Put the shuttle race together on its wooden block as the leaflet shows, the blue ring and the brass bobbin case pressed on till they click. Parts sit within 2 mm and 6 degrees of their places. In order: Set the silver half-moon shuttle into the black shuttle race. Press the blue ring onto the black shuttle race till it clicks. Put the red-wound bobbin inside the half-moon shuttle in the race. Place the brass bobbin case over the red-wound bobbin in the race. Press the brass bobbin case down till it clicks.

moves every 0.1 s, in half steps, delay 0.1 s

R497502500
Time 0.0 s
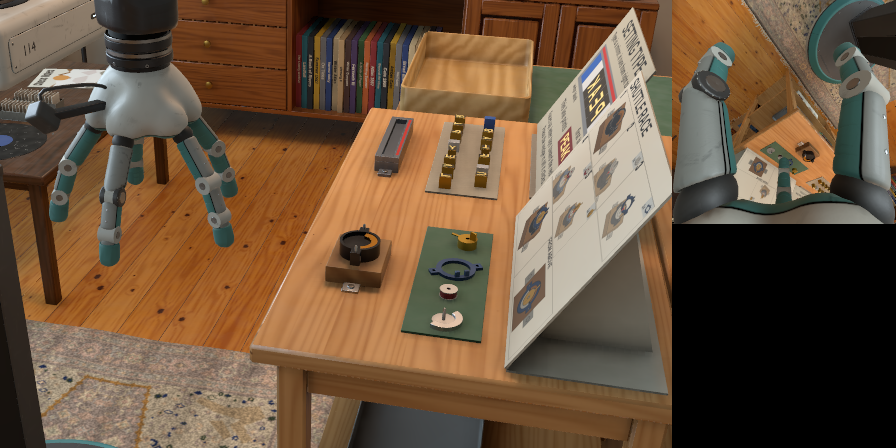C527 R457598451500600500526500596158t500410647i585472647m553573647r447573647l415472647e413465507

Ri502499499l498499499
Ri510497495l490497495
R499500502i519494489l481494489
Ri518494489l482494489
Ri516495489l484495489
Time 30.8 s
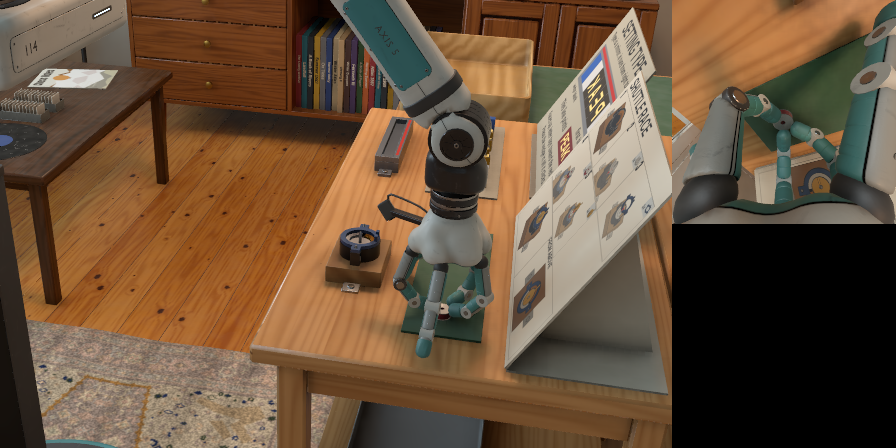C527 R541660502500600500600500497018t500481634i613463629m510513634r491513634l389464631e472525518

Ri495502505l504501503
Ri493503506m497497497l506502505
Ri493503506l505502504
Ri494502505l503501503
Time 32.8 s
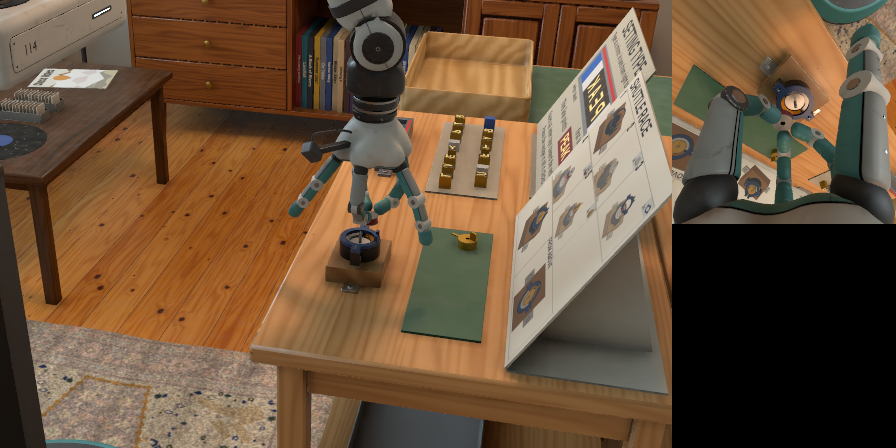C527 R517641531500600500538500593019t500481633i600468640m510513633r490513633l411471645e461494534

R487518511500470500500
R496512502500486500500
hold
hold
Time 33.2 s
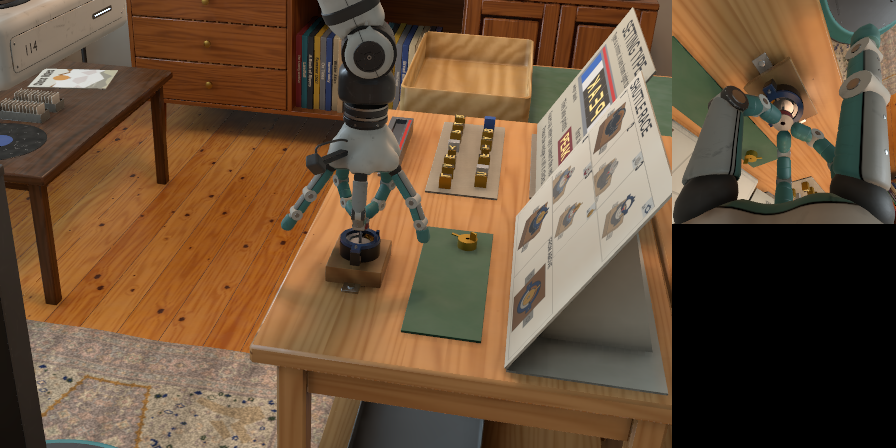C527 R514645534499600500512500599019t500481633i600468640m510513633r490513633l411471645e462495536

R497506498501500498500
R496512499
R496516499
R498516499501500498500
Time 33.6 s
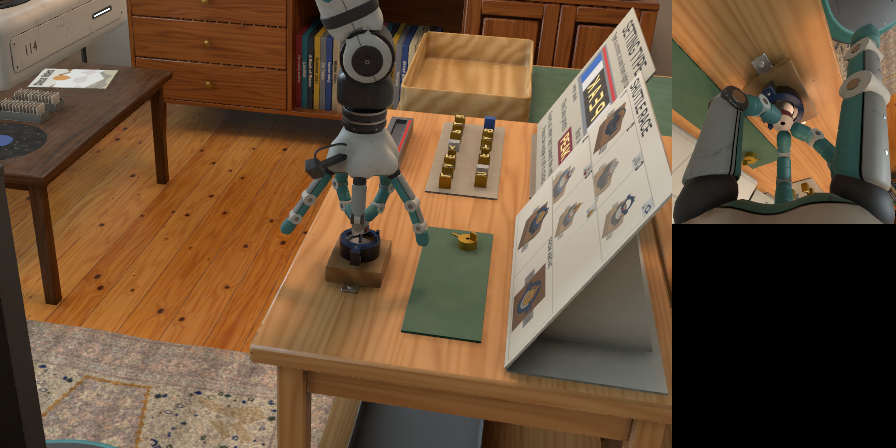C527 R514646534500600500512500599019t500481633i600468640m510513633r490513633l411471645e463496536

R498516499
R498514499
R498512499
R498512499
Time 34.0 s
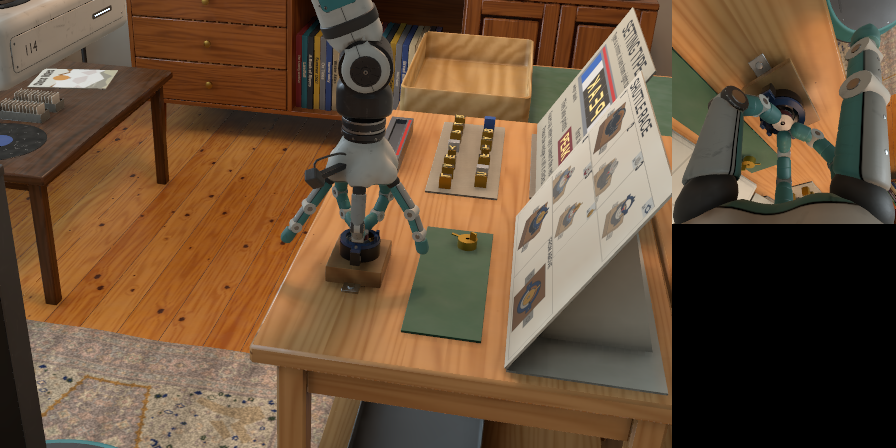C527 R514649534501600501512499599018t500481633i600468640m509513633r490513633l411471645e464498536

hold
hold
hold
Rt500502498m499499499r501498499
Rt500500501m500499500r500499500
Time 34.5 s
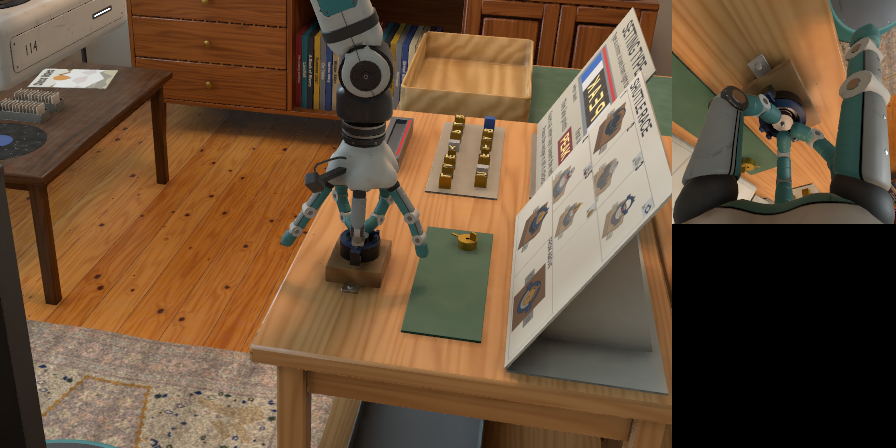C527 R514650534501600501512499599018t500481633i600468640m509513633r490513633l411471645e465499536

R498498499t500499500m500501500r500501500
R498494499m501501500r499501500
R497490498t500498500i502499499m502503500r498503500l497499499
R498486499t500495500i507498495m504506500r496505500l488496493
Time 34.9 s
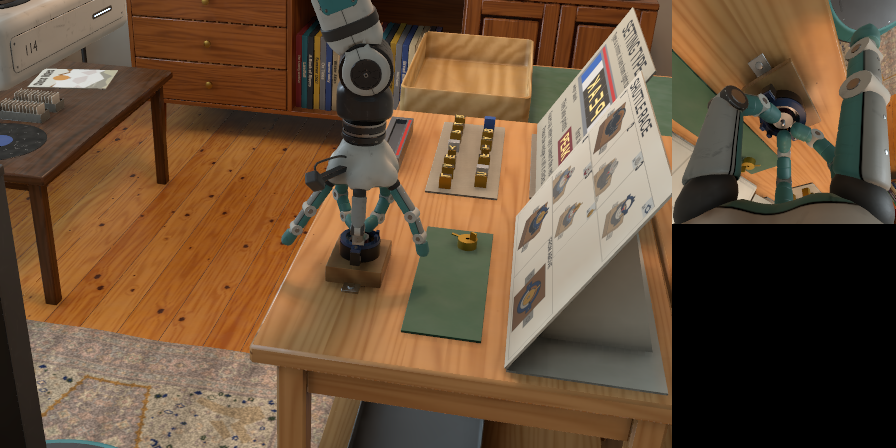C527 R514650534501600501512499599019t500480633i600468640m510513633r490513633l411471645e464499536

R502480501500506500500t500492500i509497493m506508500r495508500l485495491
R512476504500516500500t500490500m507509500r493509500l485495490
R540472513500528500500t500492501i504498497m506508500r494508500l489496491
R569474524500540500500t500496500i504498496l492497493
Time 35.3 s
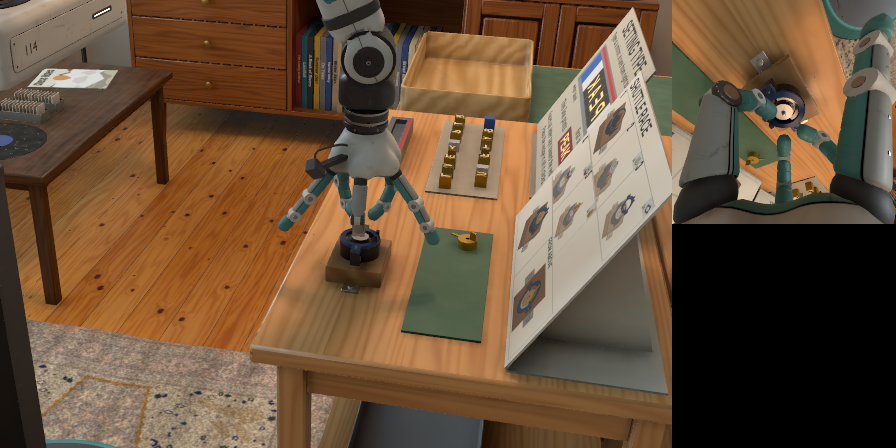C527 R515646535501600501516499599033t500474633i606466636m514519633r486519632l399467638e463496536

R590486532500550500500i504498496l494498495
R599498537500554500500i504499496l496499497
R601510538500554500500
R599520537500554500500
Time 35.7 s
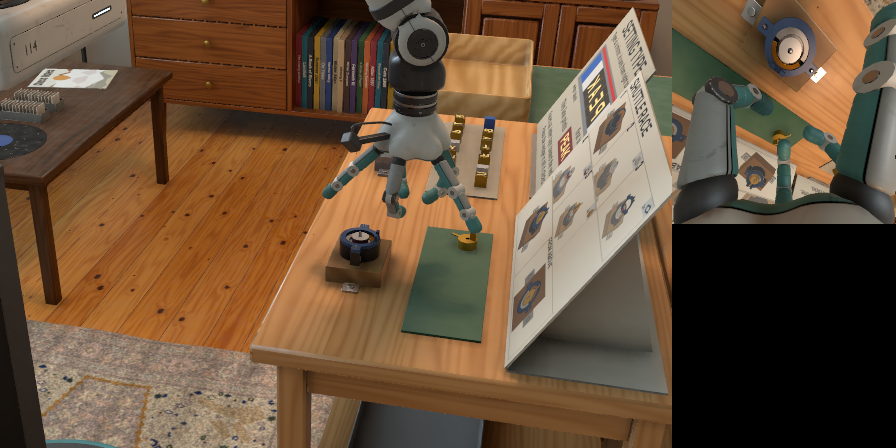C527 R535642542500600500551500586048t500468633i611464631m519526633r481526633l387463629e467503540

R584530530501550498500
R564536524501542498500
R540532513501528498500
R517526504501516498500
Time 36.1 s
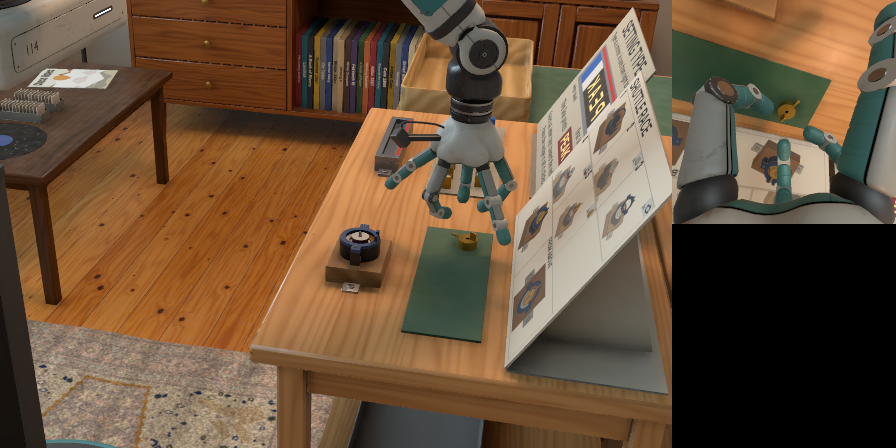C527 R554648549499600500579501561048t500468633i612464629m519526633r481526633l387463629e474522544

R503514500501508498500
hold
R498500499
hold
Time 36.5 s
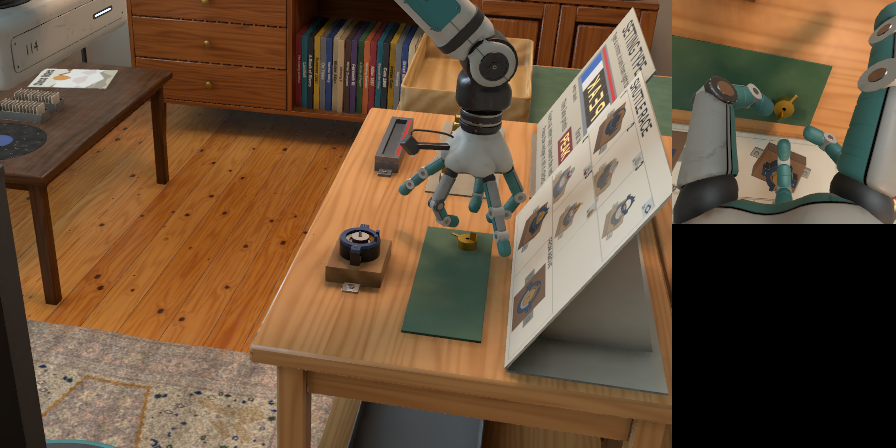C527 R556651549499600500584500554048t500468633i612464629m519526633r481526633l387463629e475528544

R498502499t500501500m499499500r501499500
R498512499t500504500m497496500r503496500
R498524499500498497500
R498530499m497496500r503496500
R498532499
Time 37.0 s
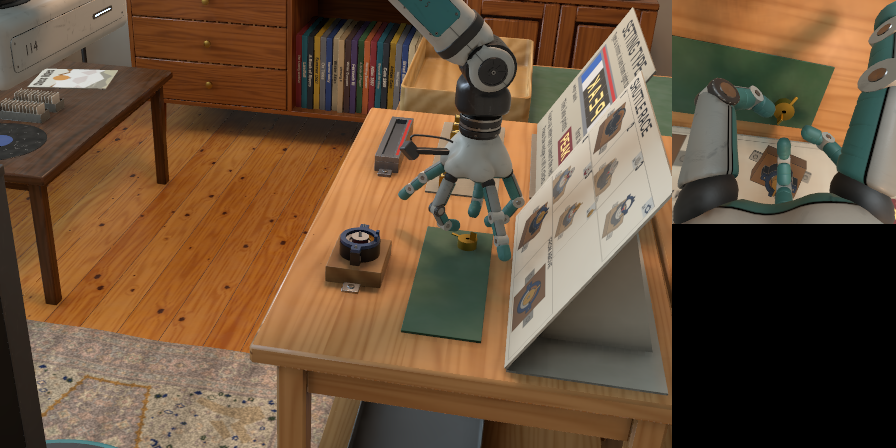C527 R556654549500600500583500555042t500471633i612464629m517523633r483523633l387463629e476530544

R498528499t500502500m499500500r501500500
R497518498t500505499i499500502m499499499r501499499l501501501
R498508499t500502500i501500500m499499500r500499500l500501500
R498502499m500499500l500500499
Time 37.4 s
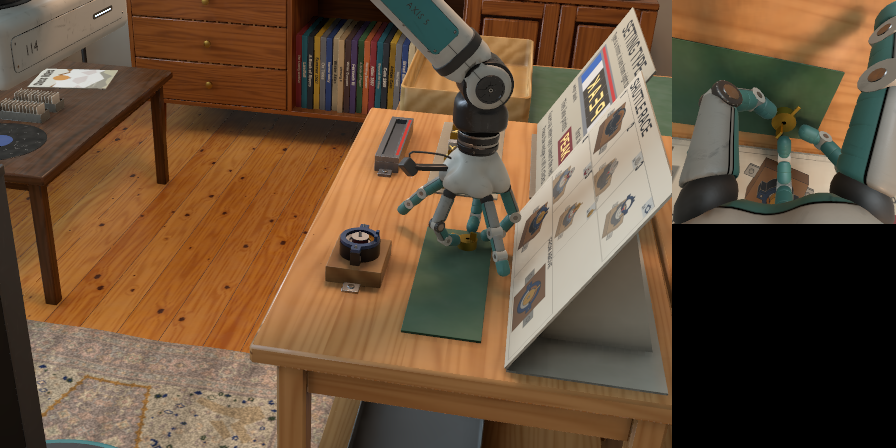C527 R556660549500600500583500555036t500474633i613464629m515521633r485521632l388463629e476534544

hold
Rl499499499
Rt500502500m499499500r501499500
Rt500505500m497496500r503496500
Rt500505500
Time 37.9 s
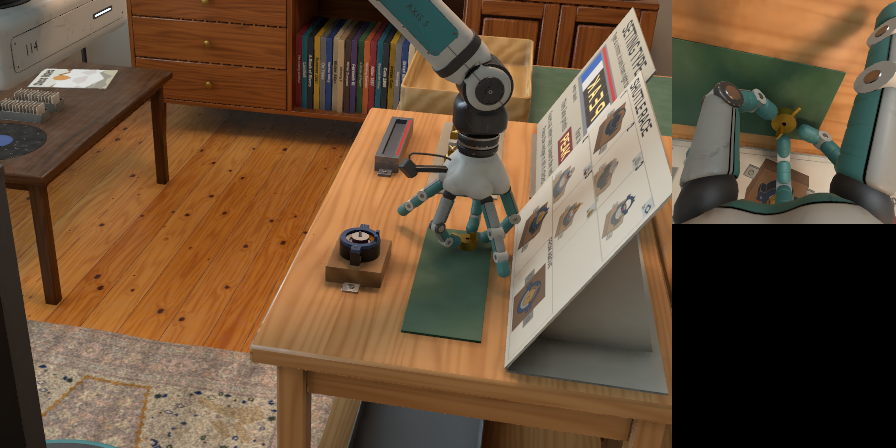C527 R557660549501600500583499555035t500475633i613464629m515520633r485520632l387463628e476535544

Rt500505500m497496500r503496500
Rt500505500m497496500r503496500
Rt500505500m497496500r503496500
Rt500501499m499499499r501499499
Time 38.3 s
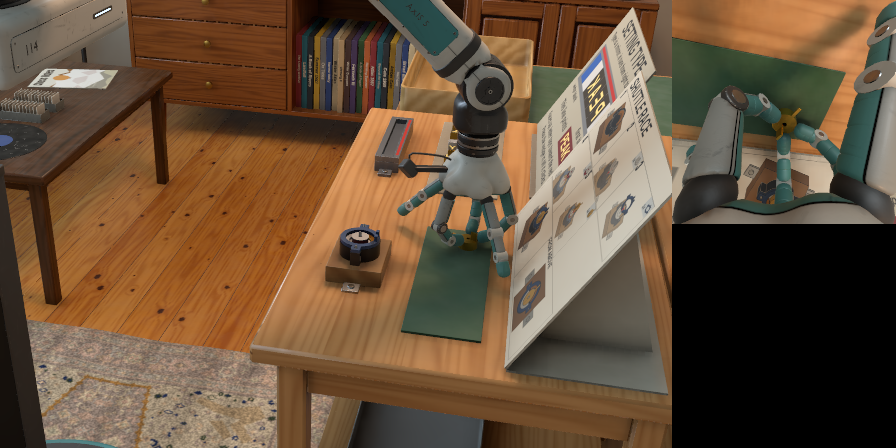C527 R557660549501600500583499555024t500481633i613464629m512517633r488516633l387463629e476534544

Rt500503497i498500502m498497497r502498497l503501503
Rt500503496i495501504m498497496r502497496l506502505
Ri495501505l506502505
Ri495502504r502497498l506502505
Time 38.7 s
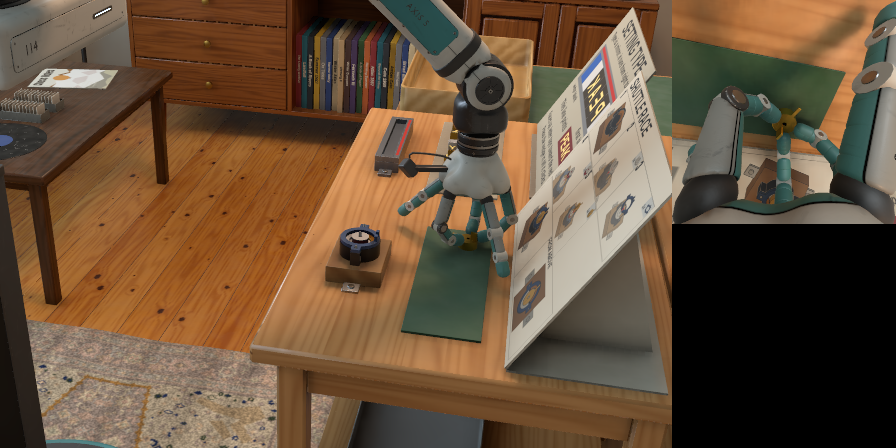C527 R557660549501600500583500555024t500481633i611464631m512516633r488516633l389464631e476534544

Rt500504497i494502505r503497498l506502505
Rt500505497i494502505m497496498l506502505
Ri494502505m497496497r503496497l506502504
R498496499t500506496i494502504l506502504
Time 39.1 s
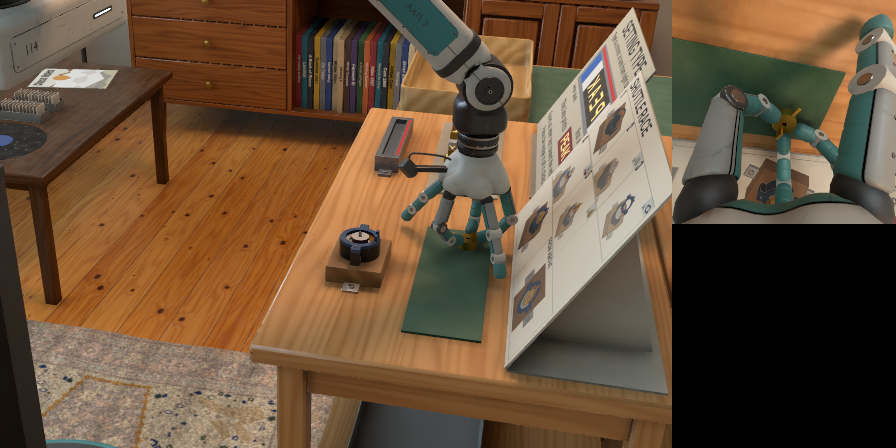C527 R556660549501600500583500555024t500480633i605466636m512516633r488516632l396466636e476534544

R497492498i497501502l506502504
R494484498500504500500l507502504
R494476498500510500500i497501502
R488470496500522500500
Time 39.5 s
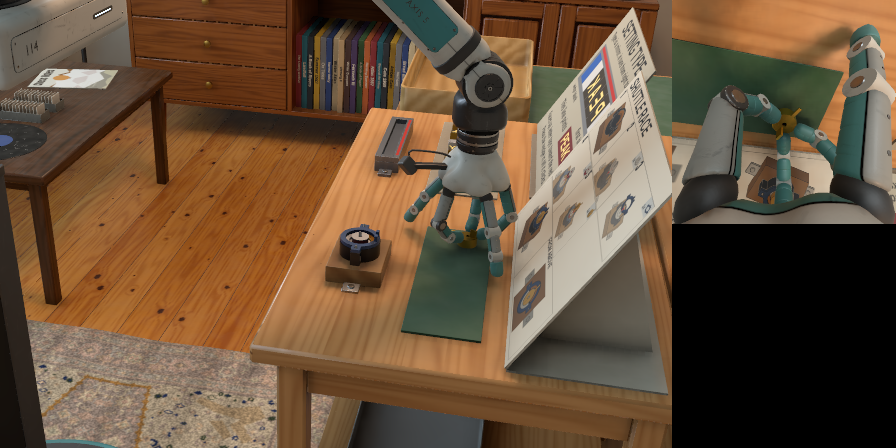C527 R556658549501600500584500554024t500481633i599468640m512516633r488516632l404469642e476532544

R481466492500534500500l504502502
R470464486500550500500
R462464485502564501500
R454468482502576501500
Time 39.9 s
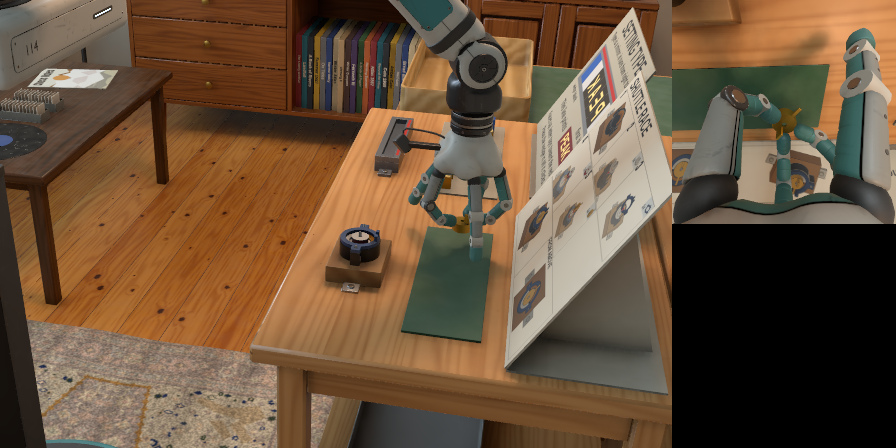C527 R552651548501600500595499531024t500481633i597469642m512516633r488516632l409471644e474523544

R450474481500586500500
R447480482500592500500
R445482480500594500500
R445486478502594501500
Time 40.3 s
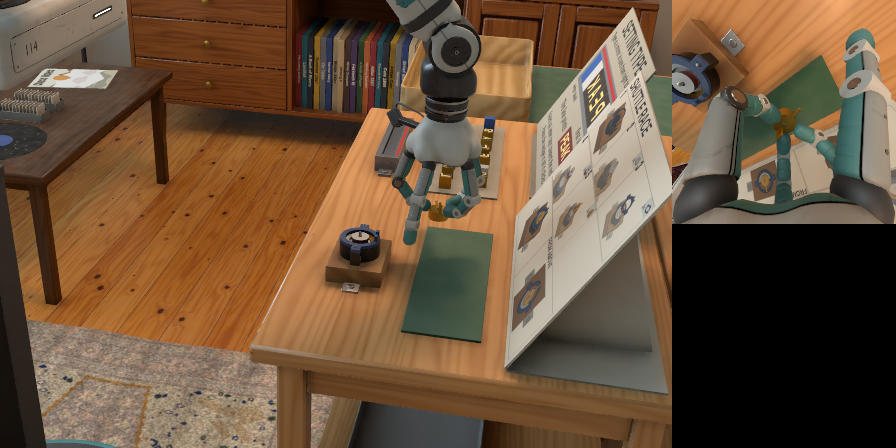C527 R542645544501600500595499468024t500481633i596469642m512517633r488516632l410471645e470510542

R443490477502594501500
R443494477500596500500
R444496479500594500500
R447498482502590501500
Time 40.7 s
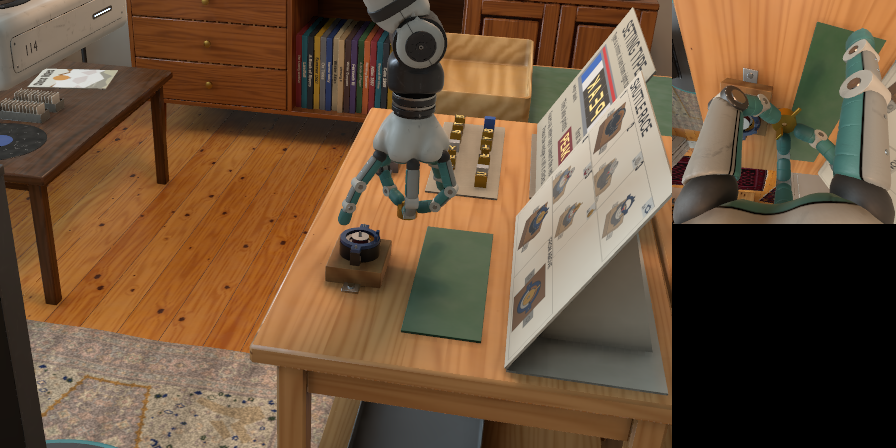C527 R530642540501600500549499413024t500481633i596469642m512517633r488516632l410471645e466501539

R452500481502586501500
R458502483499578502500
R463504486499566502500
R471506489500552500500
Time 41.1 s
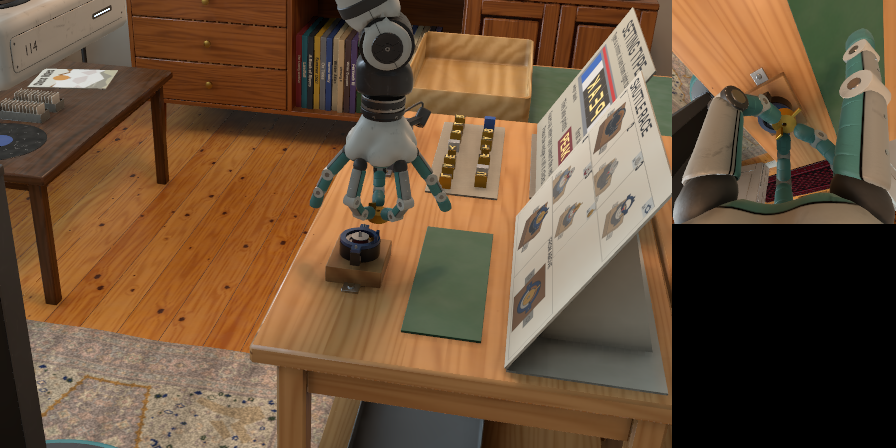C527 R520642536500600500486500401024t500481633i596469642m512517633r488516632l410471645e462496537

R479506492500540500500
R485506494500526500500
R492506497500516500500i499500500m497495496r504496497l501500500
R497504498500508500500
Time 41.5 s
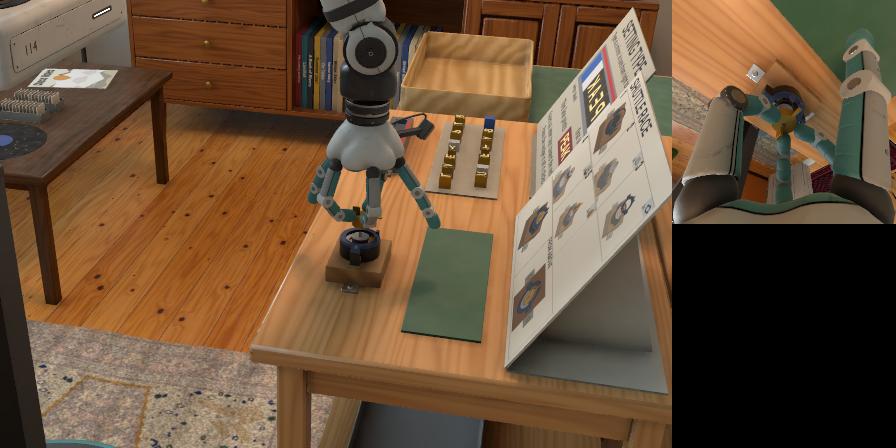C527 R515643534500600500455500411024t500481633i596469642m512517633r488516632l410471645e462494536

Ri499500501
Ri497501501
Ri498501501
Rt500505497i501500499
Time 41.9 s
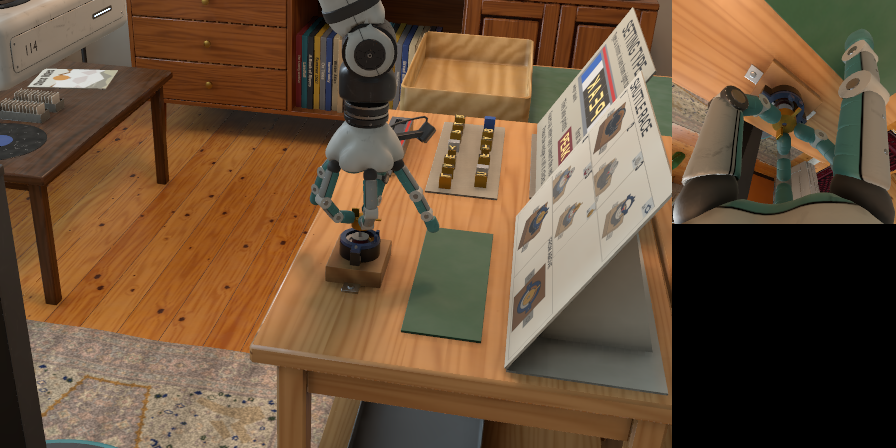C527 R515644534500600500452500412024t500481633i595469643m512516633r488516633l411471645e462495536

R497508498i498501501
R496514499497500500500
R497516500496500502500
R498514499
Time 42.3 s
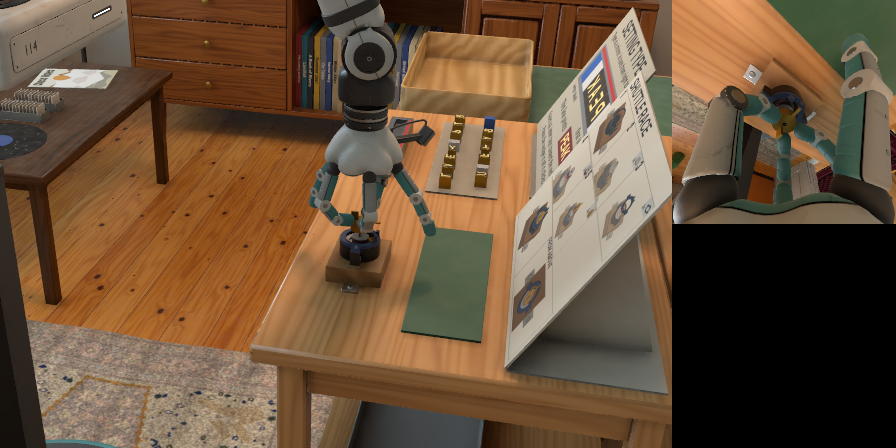C527 R514645534499600499452499412024t500480633i592470644m512516633r488516632l411471645e463496536

R497512498
R497510498
R498510499
R498510499
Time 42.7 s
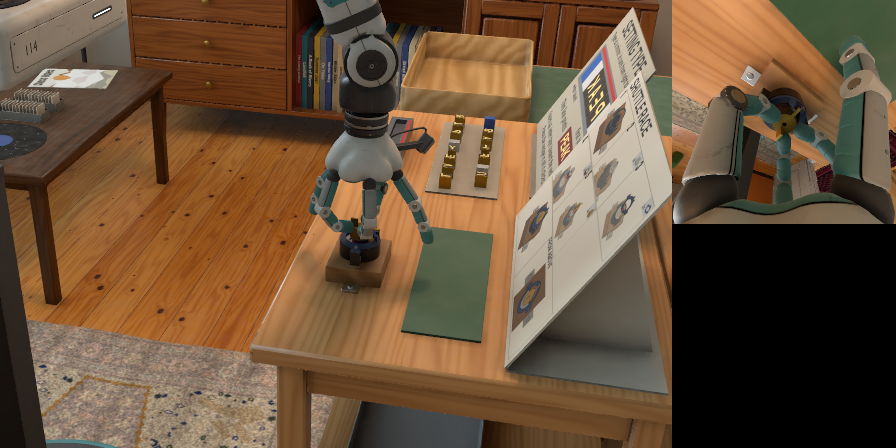C527 R514648534499600498452498412024t500480633i591470645m512516633r488516632l411471645e464498537

R498510499
R498510499
hold
hold
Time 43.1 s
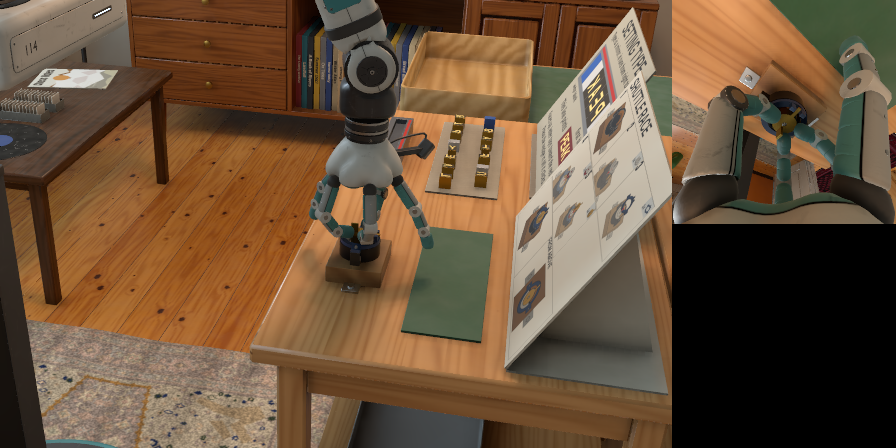C527 R515650534499600498452498412024t500480633i591470645m512516632r488516632l411471645e465499537

hold
Rt500503497m498497498r502498498
R497498498t500501500m500499500r500499500
R497496498500496500500t500499500m500501500r500501500
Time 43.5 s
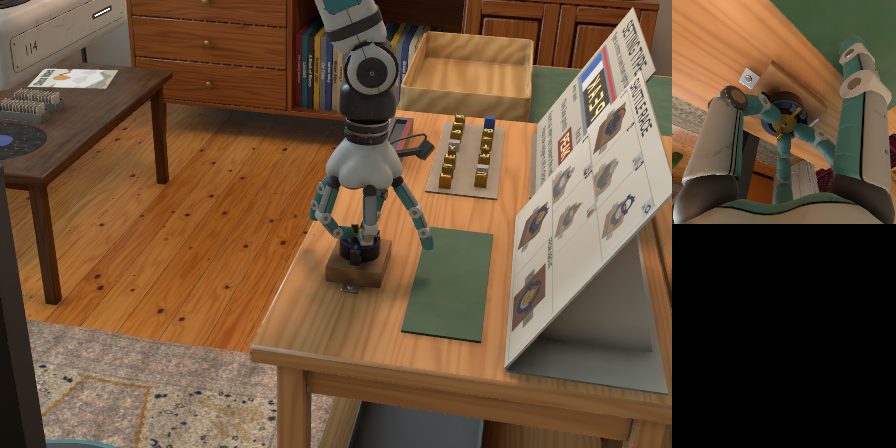C527 R515650534499600498452498412024t500480633i591470645m512516632r488516632l411471645e465500537

R498494499500488500500m501501500r499501500
R496494499502468497500t500498500i501500499m501502500l498499499
R494494498505452496500t500497500i511496493m501502500r498502500l489496494
R497496498504466498500i513496492l484495491
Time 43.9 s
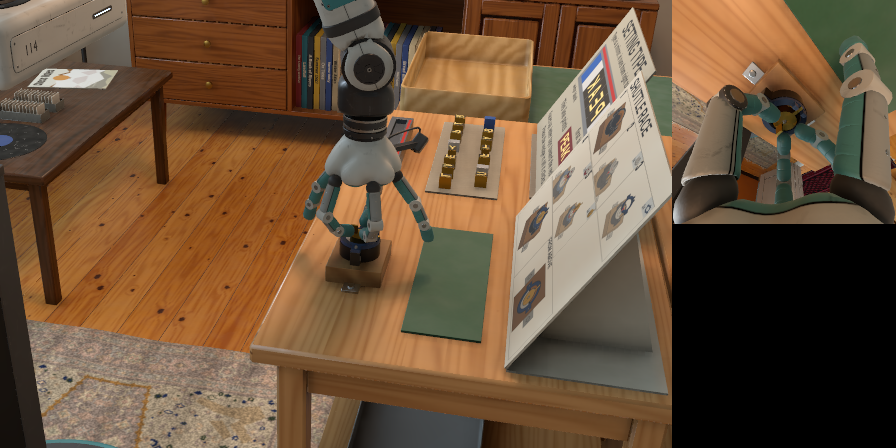C527 R514649534500600499468499405027t500479633i592470644m513517632r488517633l410471644e464498536

Ri515495490l487496492
Ri512496491l488496491
Ri509497493l491497493
Rt500502500i506498495m499499500r501499500l493498494
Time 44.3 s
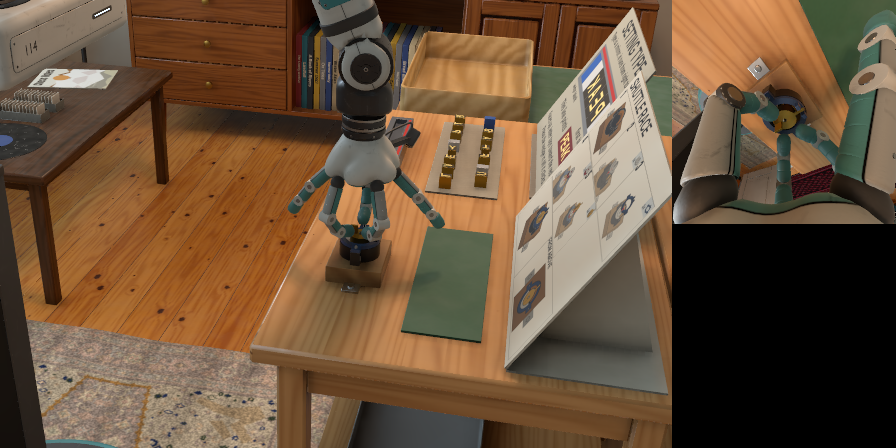C527 R514648534501600500478500402030t500477633i609465633m513518632r486518633l393465634e464497536

R497500498t500505500m497496500r503496500
R497498498t500505500
R498500499t500505500m497496500r503496500
Rt500505500m497496500r503496500
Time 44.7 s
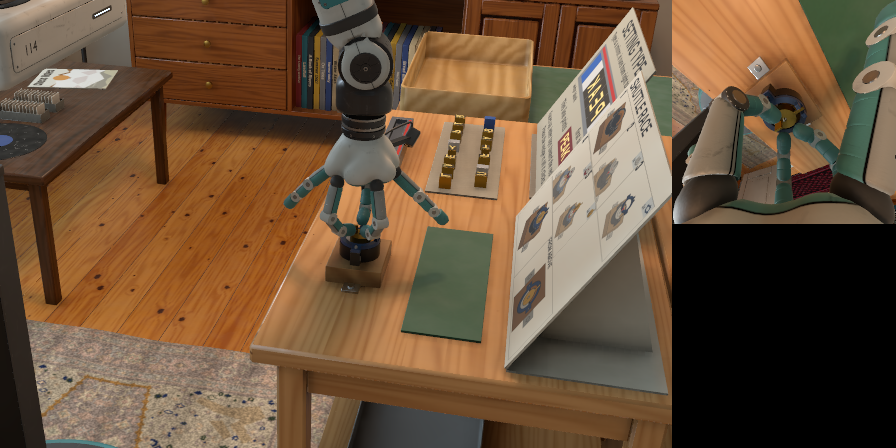C527 R514648534501600500478500403021t500482633i613463629m511515633r489515633l388464630e464497536

R498504499t500502499i499500500m499499499r501499499
R497506498t500501500i499500500m499499500r501499500
R497506498t500501500r501499500
R498508499t500503498i499500501m498498499r502498499l502500502
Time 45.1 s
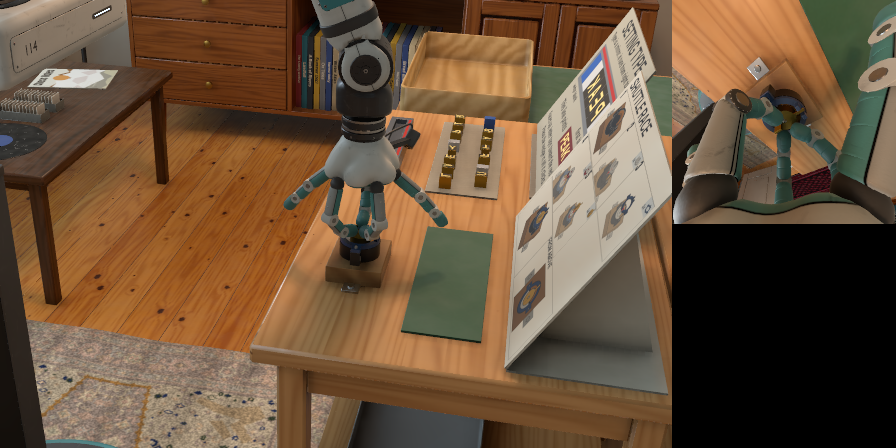C527 R514649534501600500478500403016t500485632i612464630m509513632r491513632l388464629e464498536

R497514500t500501500i501500500m500499500r501500500l499500500
R496520499m499499500r500499500
R494524498m500500501r500500501
R493534500t500500501m500500501
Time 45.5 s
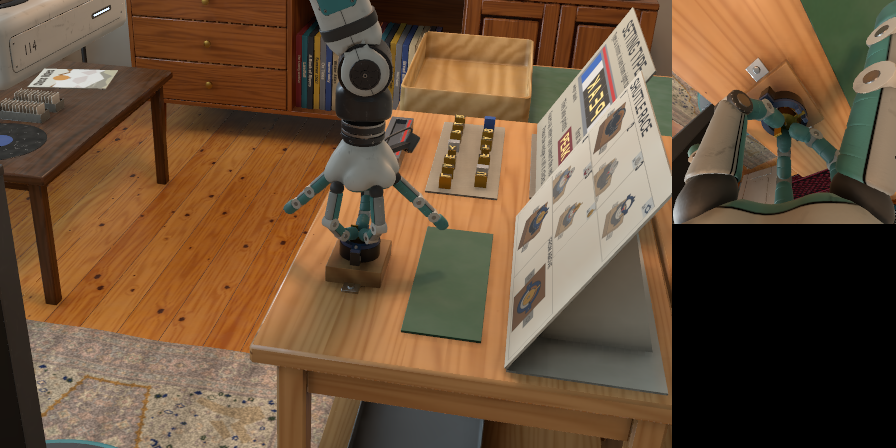C527 R514650534501600500478500403012t500487631i613463629m508511631r492511631l388464630e465499536

R493536500t500502500i498501502m499499500r501499500l501500501
R491538499t500504499i494502505m498497499r502497499l505501504
R493538500i493502506l507502506
R492534501i494502505l507502505
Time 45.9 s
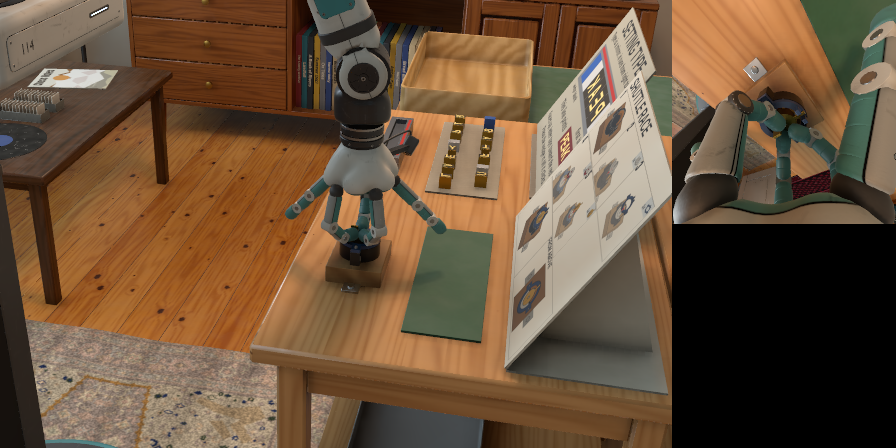C527 R514651533502600500478500403007t500490627i609465633m508509628r492510627l392465633e465500536

R494520501i494502505r501499503l506502505
R496508499i494502505l506502504
R496506499i494502504l506502504
Rl504501503
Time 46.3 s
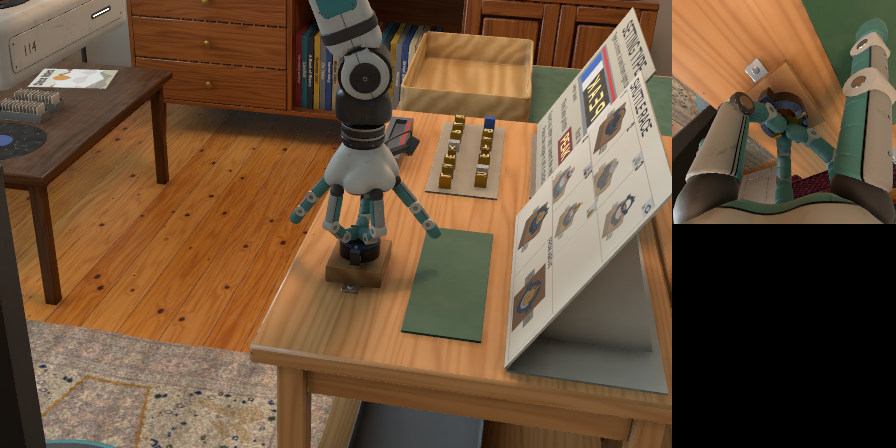C527 R514651534501600500478500403004t500491628i602467638m506507628r494509628l399467639e465500536

Rl505501503
Ri496501503l503501502
R496506499i496501502r500500501l500501500
R496490499t500500501i499500501m500500501l497499498
